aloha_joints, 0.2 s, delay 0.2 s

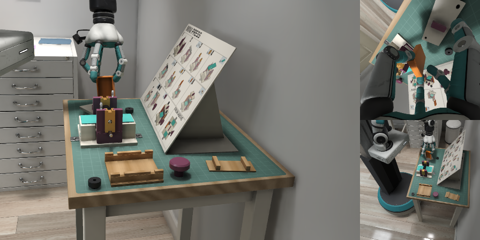R joints -44 15 130 -24 45 51, 368 202 123, 11 -30 -95, 98 21 4, 41, tips 0 -30 146, 89 -29 145, 14 19 144, -18 27 147, -89 -29 145. Torso joints 654. Base. Camera 593 -854 411, -1 94 -35, 100 3 7
[-0.774, 0.261, 2.270, -0.412, 0.789, 0.892, 0.26, 0.000, -0.030, 0.146, 0.089, -0.029, 0.145, 0.014, 0.019, 0.144, -0.018, 0.027, 0.147, -0.089, -0.029, 0.145, 0.654, 0.000, 0.000, 0.000]

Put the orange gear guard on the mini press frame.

[-0.781, 0.273, 2.378, -0.653, 0.734, 0.736, 0.17, 0.000, -0.024, 0.143, 0.089, -0.029, 0.145, 0.014, 0.019, 0.144, -0.015, 0.016, 0.143, -0.089, -0.029, 0.145, 0.654, 0.000, 0.000, 0.000]
